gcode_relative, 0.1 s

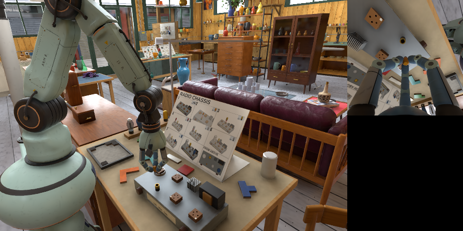R 252 -284 121, 0 1 -100, -35 94 1, 9, tips 0 -12 147, 13 8 147, -9 5 146. Base. Camera -58 -817 565, 56 74 -38, 78 -62 -5

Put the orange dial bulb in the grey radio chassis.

G91 G1 X-4.1 Y-6.3 Z0.4 A0.0 B0.0 C-0.2 S0.0
